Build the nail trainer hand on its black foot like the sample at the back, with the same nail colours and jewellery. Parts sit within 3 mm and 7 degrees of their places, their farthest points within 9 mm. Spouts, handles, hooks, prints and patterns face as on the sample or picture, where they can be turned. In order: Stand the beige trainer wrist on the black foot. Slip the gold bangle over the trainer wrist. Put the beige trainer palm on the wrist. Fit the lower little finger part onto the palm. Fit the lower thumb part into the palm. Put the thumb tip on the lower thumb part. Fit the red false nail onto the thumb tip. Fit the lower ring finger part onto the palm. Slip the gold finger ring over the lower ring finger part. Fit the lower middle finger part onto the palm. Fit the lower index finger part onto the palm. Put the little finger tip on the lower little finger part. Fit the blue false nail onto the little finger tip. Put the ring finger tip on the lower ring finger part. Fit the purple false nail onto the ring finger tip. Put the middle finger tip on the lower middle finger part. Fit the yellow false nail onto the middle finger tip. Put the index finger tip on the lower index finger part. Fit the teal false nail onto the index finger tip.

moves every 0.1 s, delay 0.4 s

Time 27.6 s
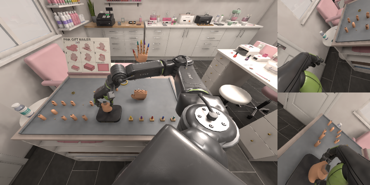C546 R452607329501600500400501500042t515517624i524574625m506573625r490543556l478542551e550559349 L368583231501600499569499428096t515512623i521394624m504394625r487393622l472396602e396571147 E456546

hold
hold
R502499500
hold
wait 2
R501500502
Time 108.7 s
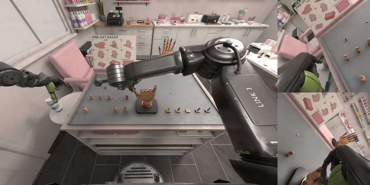C546 R493588345530595513502486599000t517537606i519551607m506545563r490543556l478541551e555531311 L394593339501600499500499400071t515512623i516394624m506457576r490459566l479461559e366548243 E499546

R501498499t500491501i499513500m500500502r500499502l500499501 L527529493t500489490i500513486
R501498499i498512500m500499507r500498504l501497503 L529531493501501501500t501487483i501511484
R499494499t500498500i498508500m500498507r500499503l501498505 L528529493501502501500i502509491
R497486499i499502500m500499508r500499507l500499503 L524525494t501489491i501510496
R501481498m500500505l500500502 L516519495500501500500t501489497i501510499
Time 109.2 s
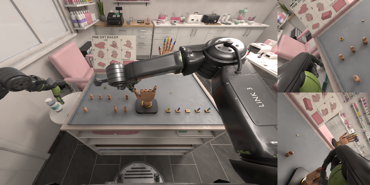C546 R493587345530595513502486599000t517535606i519553607m506545563r490543556l478541551e555530311 L399600338501600498499498400048t515497624i515411624m506456575r490459566l479461559e366549244 E499546

R511478497499500501500m500500504r500499505l500501503 L509514497t501490499i500506500
R528480496499500503500 L504508499t501492500i501505500
R545487495498501504500l500501503 L502503499t500501499i501504498m500500499r500500499
R554493494498501504500l500500502 Li501503500m501500500r500501500
R555495494498501504500 Lt500500499i500501500
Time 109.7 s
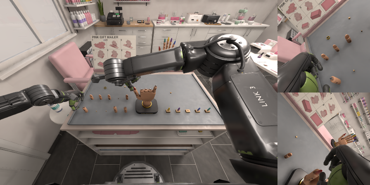C546 R492583344530595513502486599009t517530606i518564608m506543572r490541564l478539555e554528310 L412615334500600499496499400021t516479607i517429608m506456575r490459566l479461559e367549250 E499546

R554495494498500504500 Lt500497500
R553496494498500504500l501499500
R552500494498501504500 Lt500497499i500505498m499500499r500500499
R552505495498501504500 Lt501491496i502511495m499500497r500500497l500500498
R550510495498501504500 Lt500498500i500502500m499500500r500499500l501500500
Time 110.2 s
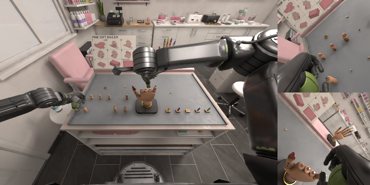C546 R515576342523597510504489599008t517530606i518564608m506543574r490540566l478540559e580525305 L413618334500600499496499400015t517476606i518435608m507457574r490460566l479461559e367549251 E499546

R548515495498501504500 Lt500501502i499496502m500500501r500500501l500500501
R547521495499500503500
R546526495499500503500 Lt500502501
R544529495498501503500
R543531496499501504500
